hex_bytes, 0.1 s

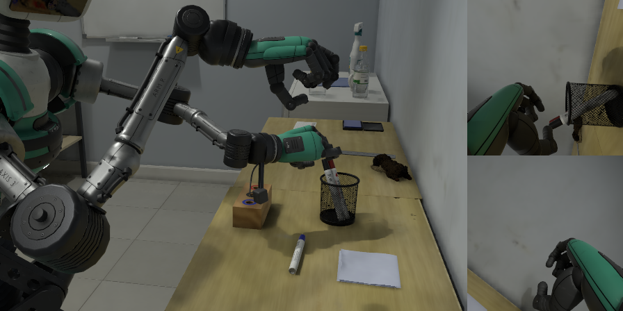R 132 167 807, 56 83 2, 83 -56 0, 15, tips 17 26 106, 17 68 108, 6 43 74, -10 40 66, -21 39 60. L 194 372 1114, 49 47 74, -86 41 31, 15, tips 17 -26 107, 17 -68 108, 6 -43 74, -10 -41 66, -21 -39 60. Base. Camera 1259, 0 31 95, 100 0 0

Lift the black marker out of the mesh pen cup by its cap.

800800800800800800D7B8008008008008008008008008008008008008008008008037FE855800800800D92800800800800800800800800800800800800800800800800800800
